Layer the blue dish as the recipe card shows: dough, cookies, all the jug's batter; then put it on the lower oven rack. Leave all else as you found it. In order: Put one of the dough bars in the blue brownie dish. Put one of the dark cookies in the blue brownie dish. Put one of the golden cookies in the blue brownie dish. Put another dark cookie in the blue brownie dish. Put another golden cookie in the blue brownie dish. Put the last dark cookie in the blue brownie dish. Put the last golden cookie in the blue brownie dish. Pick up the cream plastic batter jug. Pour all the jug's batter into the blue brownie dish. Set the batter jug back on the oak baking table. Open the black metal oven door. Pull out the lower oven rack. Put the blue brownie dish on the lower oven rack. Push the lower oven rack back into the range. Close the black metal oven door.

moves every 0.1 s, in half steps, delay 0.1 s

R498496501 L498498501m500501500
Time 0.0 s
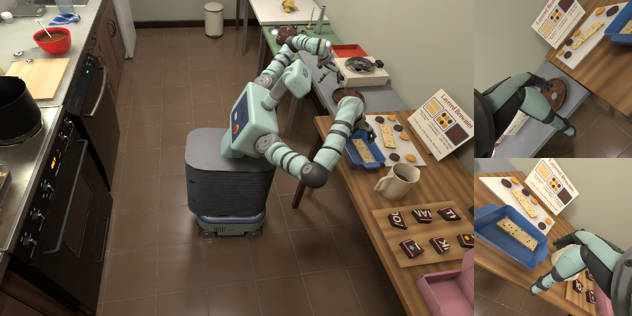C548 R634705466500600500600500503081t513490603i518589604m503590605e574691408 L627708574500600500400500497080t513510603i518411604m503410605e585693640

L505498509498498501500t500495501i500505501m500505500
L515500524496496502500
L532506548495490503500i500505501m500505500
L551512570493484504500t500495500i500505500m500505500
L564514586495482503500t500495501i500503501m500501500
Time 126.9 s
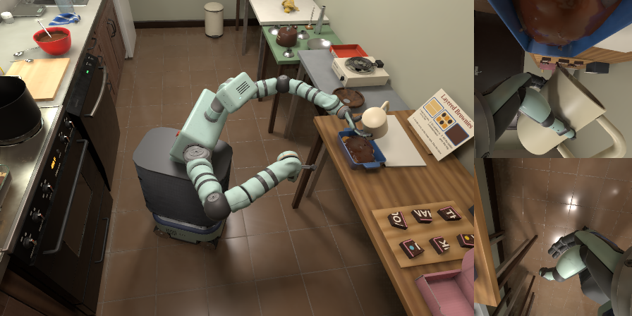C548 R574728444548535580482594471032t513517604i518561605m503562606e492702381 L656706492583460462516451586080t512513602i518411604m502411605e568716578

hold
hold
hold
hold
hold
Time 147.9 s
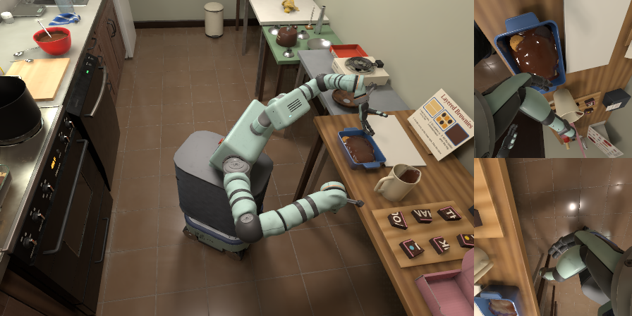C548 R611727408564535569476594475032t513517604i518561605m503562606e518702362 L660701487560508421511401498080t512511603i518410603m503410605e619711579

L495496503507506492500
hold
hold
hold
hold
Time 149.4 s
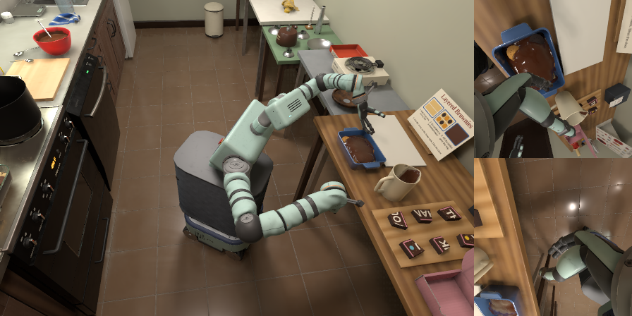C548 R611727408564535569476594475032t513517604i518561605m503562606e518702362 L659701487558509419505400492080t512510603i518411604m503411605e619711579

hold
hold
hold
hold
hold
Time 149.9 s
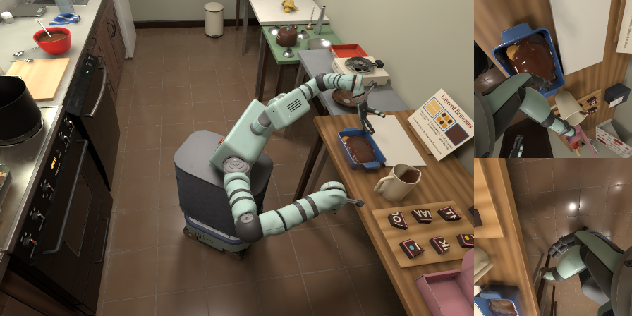C548 R611727408564535569476594475032t513517604i518561605m503562606e518702362 L659701487558509419505400492080t512510603i518411604m503411605e619711579

hold
hold
hold
hold
hold
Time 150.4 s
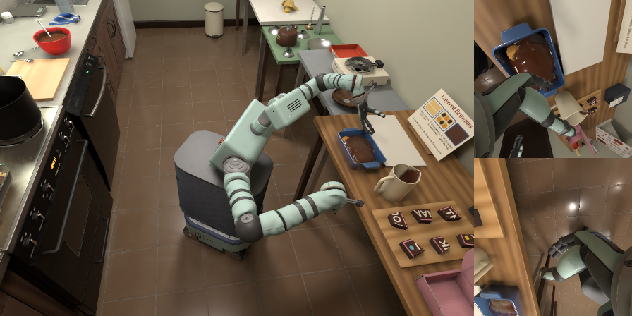C548 R611727408564535569476594475032t513517604i518561605m503562606e518702362 L659701487558509419505400492080t512510603i518411604m503411605e619711579

hold
hold
hold
hold
hold
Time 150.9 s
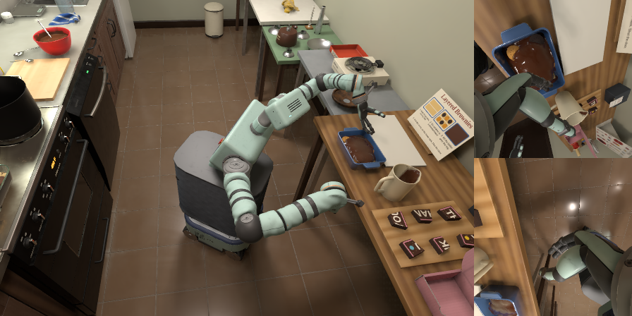C548 R611727408564535569476594475032t513517604i518561605m503562606e518702362 L659701487558509419505400492080t512510603i518411604m503411605e619711579

hold
hold
hold
hold
hold
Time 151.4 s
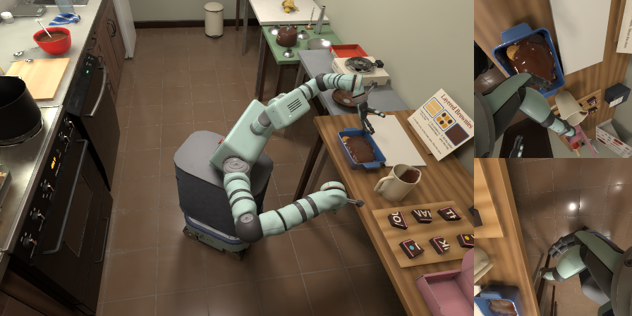C548 R611727408564535569476594475032t513517604i518561605m503562606e518702362 L659701487558509419505400492080t512510603i518411604m503411605e619711579

hold
hold
hold
hold
hold
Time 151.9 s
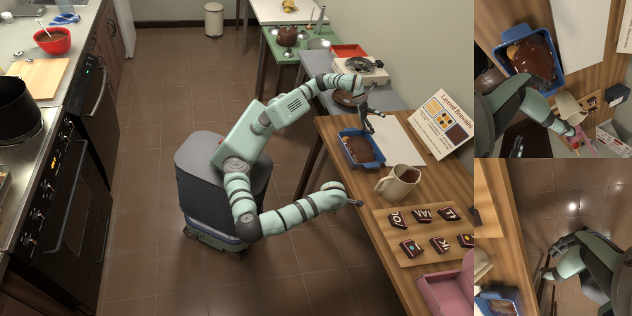C548 R611727408564535569476594475032t513517604i518561605m503562606e518702362 L659701487558509419505400492080t512510603i518411604m503411605e619711579

hold
hold
hold
hold
hold
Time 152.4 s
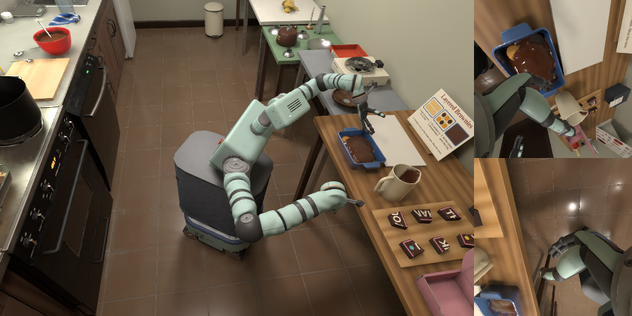C548 R611727408564535569476594475032t513517604i518561605m503562606e518702362 L659701487558509419505400492080t512510603i518411604m503411605e619711579

hold
hold
hold
hold
hold
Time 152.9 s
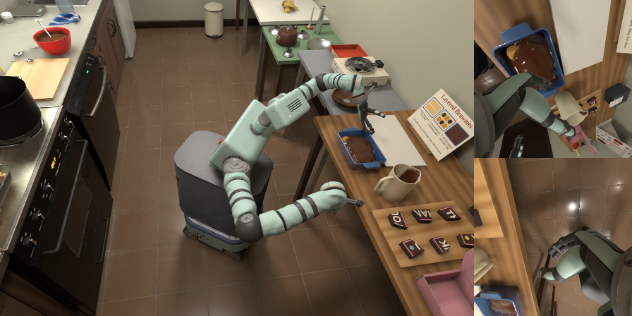C548 R611727408564535569476594475032t513517604i518561605m503562606e518702362 L659701487558509419505400492080t512510603i518411604m503411605e619711579

hold
hold
hold
hold
hold
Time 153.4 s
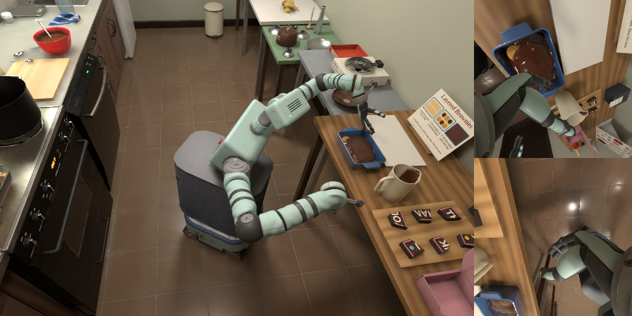C548 R611727408564535569476594475032t513517604i518561605m503562606e518702362 L659701487558509419505400492080t512510603i518411604m503411605e619711579

hold
hold
hold
hold
hold
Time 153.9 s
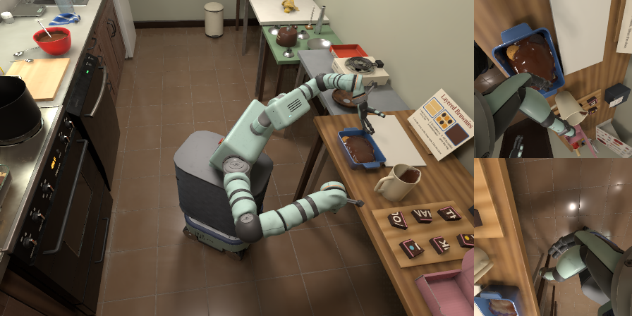C548 R611727408564535569476594475032t513517604i518561605m503562606e518702362 L659701487558509419505400492080t512510603i518411604m503411605e619711579

hold
hold
hold
hold
hold
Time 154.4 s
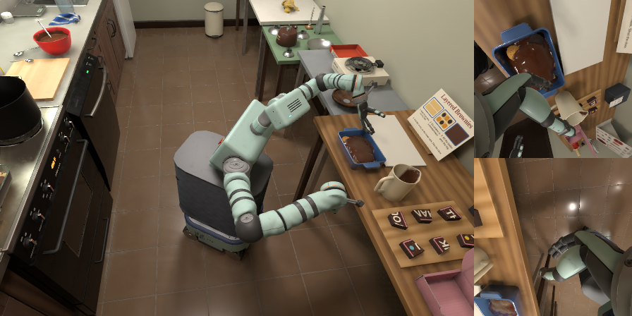C548 R611727408564535569476594475032t513517604i518561605m503562606e518702362 L659701487558509419505400492080t512510603i518411604m503411605e619711579

hold
hold
hold
hold
hold
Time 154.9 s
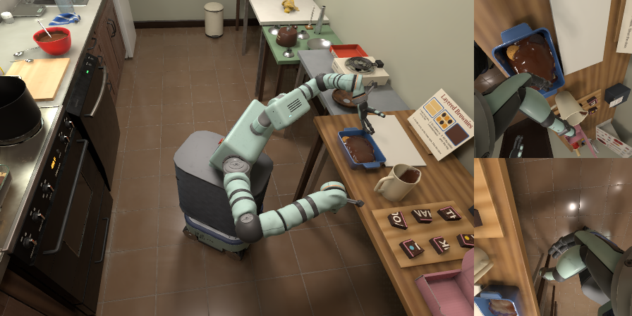C548 R611727408564535569476594475032t513517604i518561605m503562606e518702362 L659701487558509419505400492080t512510603i518411604m503411605e619711579

hold
hold
hold
hold
hold
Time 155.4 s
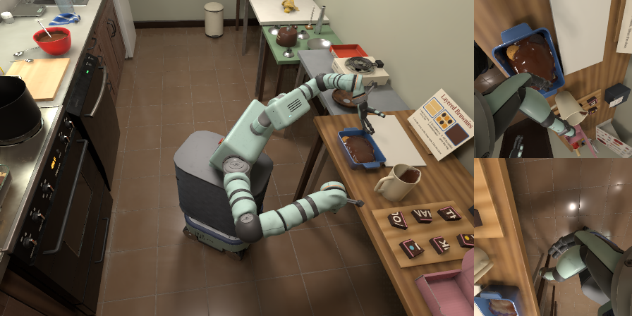C548 R611727408564535569476594475032t513517604i518561605m503562606e518702362 L659701487558509419505400492080t512510603i518411604m503411605e619711579

hold
hold
hold
hold
hold
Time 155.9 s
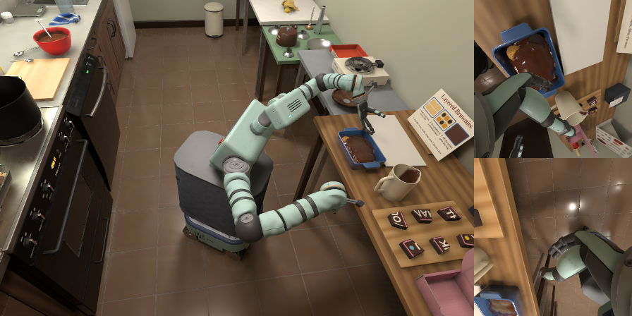C548 R611727408564535569476594475032t513517604i518561605m503562606e518702362 L659701487558509419505400492080t512510603i518411604m503411605e619711579

hold
hold
hold
hold
hold
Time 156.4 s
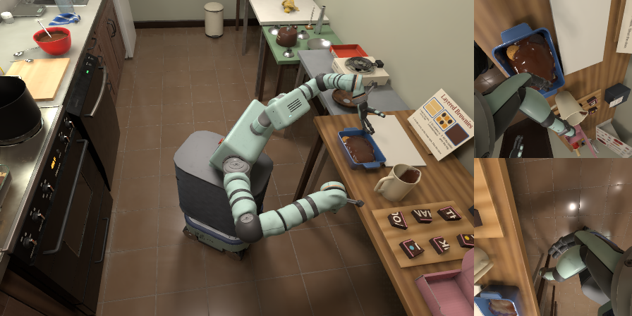C548 R611727408564535569476594475032t513517604i518561605m503562606e518702362 L659701487558509419505400492080t512510603i518411604m503411605e619711579

hold
hold
hold
hold
hold
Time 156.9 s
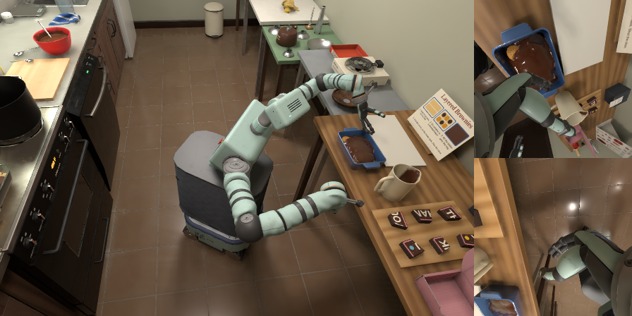C548 R611727408564535569476594475032t513517604i518561605m503562606e518702362 L659701487558509419505400492080t512510603i518411604m503411605e619711579

hold
B500500499
B500500496
B500500491
L497496499 B500500486
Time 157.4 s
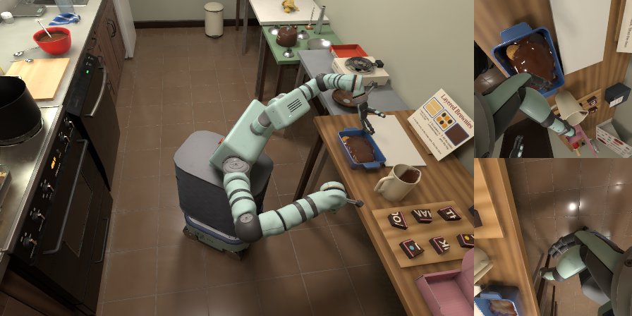C548 R610727407564535568476594475032t513517604i518561605m503562606e516702362 L659701486557509418505400492080t512510603i518411604m503411605e620711577

B500500482
B500500477
B500500472
B500500468
B500500463
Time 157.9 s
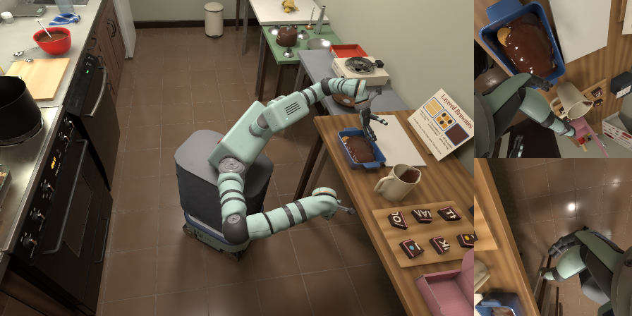C548 R601727397570535562474594477032t513517604i518561605m503562606e503702361 L657701471549509414505400492080t512510603i518411604m503411605e627711565

B500500459
B500500455
B500500451
B500500447
B500500443
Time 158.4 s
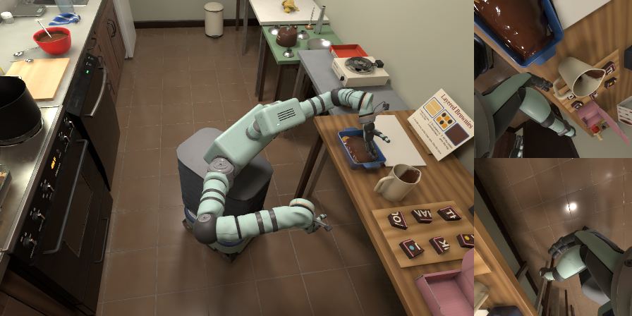C548 R581727381580535549470594482032t513517604i518561605m503562606e477702362 L649701444534509406503400491080t512510603i518411604m503411605e636711540

B500500440
B500500437
B500500433
B500500430
B500500428
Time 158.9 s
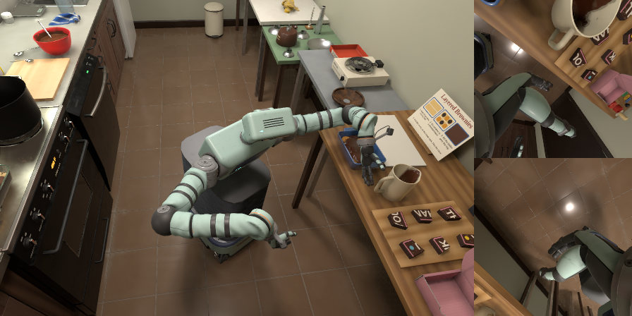C548 R549727364589535528467594490032t513517604i518561605m503562606e442702372 L631701408510509401501400491080t512510603i518411604m503411605e641711504

B500500426
B500500423
B500500421
B500500420
B500500419
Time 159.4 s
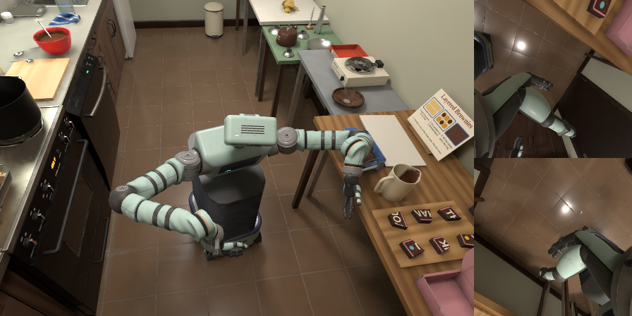C548 R506727355594535501465594500032t513517604i518561605m503562606e406702394 L597701373480509402498400491080t512510603i518411604m503411605e635711461

B500500417
B500500417
B500500416
B500500416
B500500416
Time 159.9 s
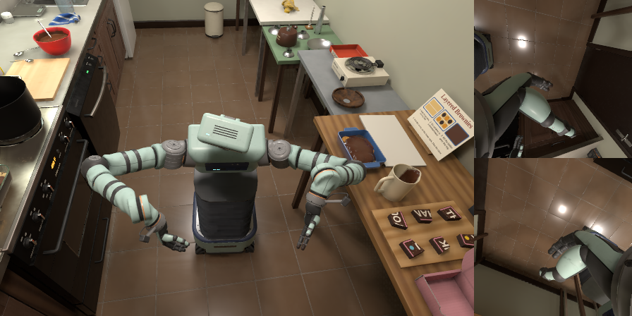C548 R458727360589535470467594511032t513517604i518561605m503562606e376702429 L550701348450509414495400492080t512510603i518411604m503411605e614711419

B500500416
B500500417
B500500418
B500500419
B500500421
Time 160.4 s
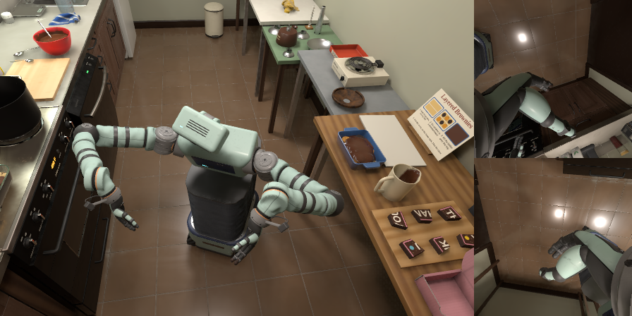C548 R414727380575534444473594521032t513517604i518561605m503562606e359702471 L498701339425509435493400494080t512510603i518411604m503411605e582711385

B500500422
B500500424
B500500426
B500500428
B500500431
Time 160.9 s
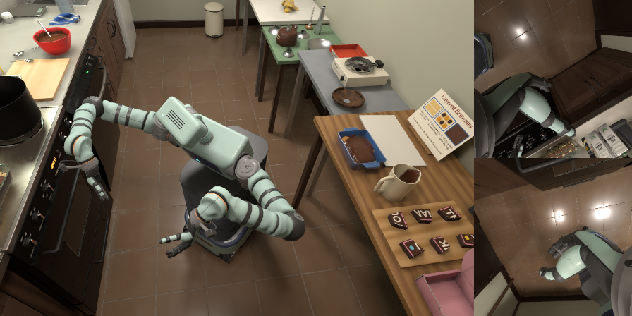C548 R382727410555534424480594528032t513517604i518561605m503562606e356702513 L450701346409509460492400496080t512510603i518411604m503411605e544711366

B500500434
B500500438
B500500441
B500500444
B500500448
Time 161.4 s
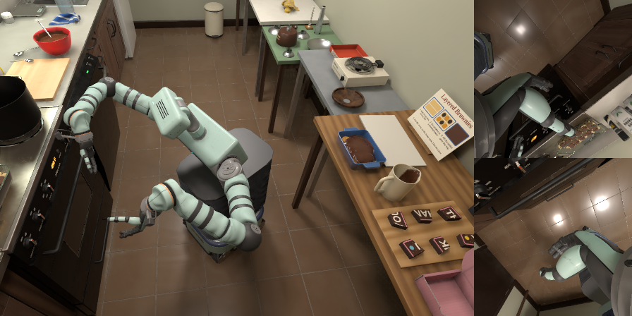C548 R362727441535534413488594532032t513517604i518561605m503562606e362702546 L413701362402509483491400498080t512510603i518411604m503411605e510711359

B500500452
B500500456
B500500460
B500500464
B500500469
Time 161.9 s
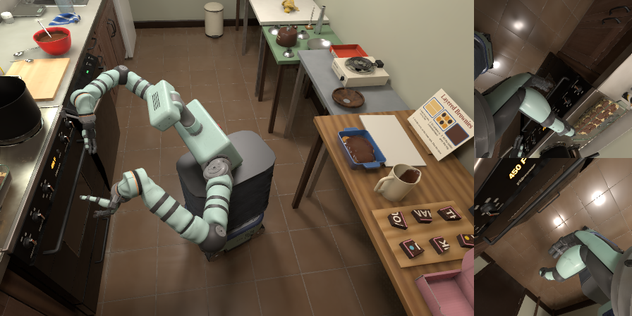C548 R354727465519534408494594534032t513517604i518561605m503562606e372702568 L390701379400509501491400500080t512510603i518411604m503411605e486711358

B500500474
B500500478
B500500482
B500500488
B500500493
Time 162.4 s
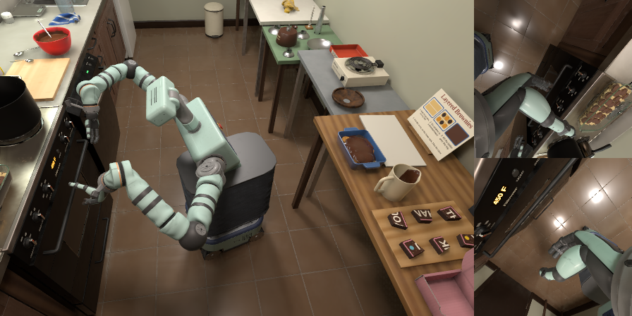C548 R351727478511534407497594534032t513517604i518561605m503562606e377702578 L379701389401509510491400501080t512510603i518411604m503411605e474711360

hold
hold
hold
hold
hold
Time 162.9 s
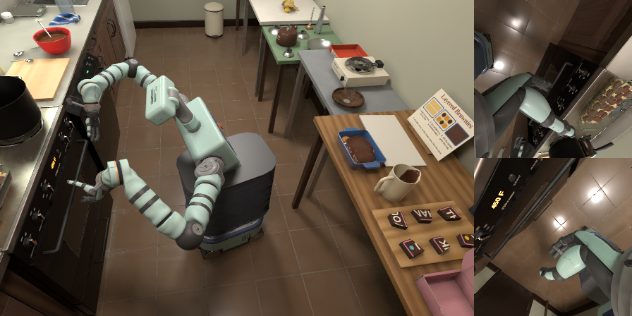C548 R351727479510535407497594534032t513517604i518561605m503562606e378702578 L378701390401509510491400501080t512510603i518411604m503411605e474711360

hold
hold
hold
hold
hold
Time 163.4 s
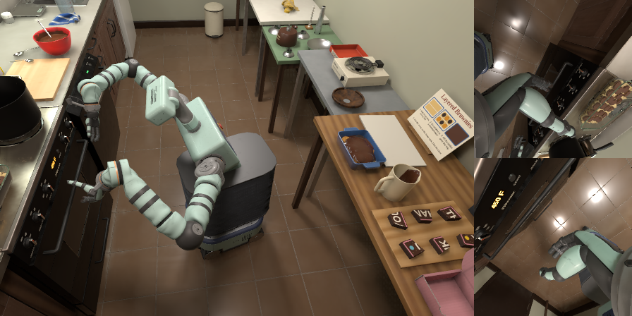C548 R351727479510535407497594534032t513517604i518561605m503562606e378702578 L378701390401509510491400501080t512510603i518411604m503411605e474711360

hold
hold
hold
hold
hold
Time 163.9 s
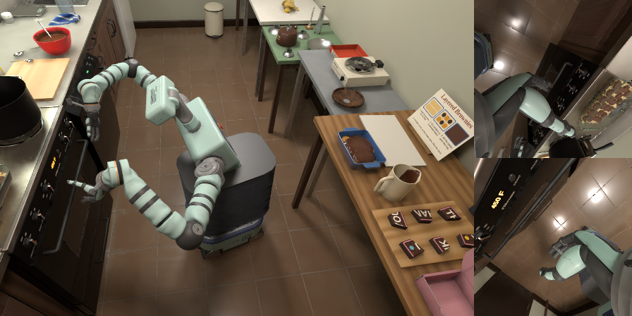C548 R351727479510535407497594534032t513517604i518561605m503562606e378702578 L378701390401509510491400501080t512510603i518411604m503411605e474711360

hold
hold
hold
hold
hold
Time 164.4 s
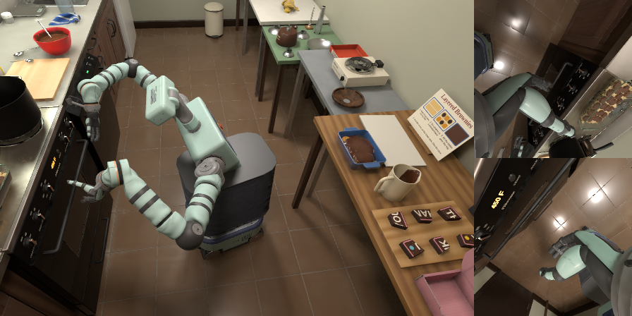C548 R351727479510535407497594534032t513517604i518561605m503562606e378702578 L378701390401509510491400501080t512510603i518411604m503411605e474711360

hold
hold
hold
hold
hold
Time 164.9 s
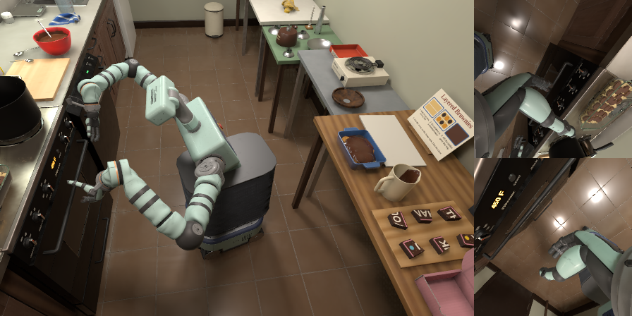C548 R351727479510535407497594534032t513517604i518561605m503562606e378702578 L378701390401509510491400501080t512510603i518411604m503411605e474711360

hold
hold
hold
hold
hold
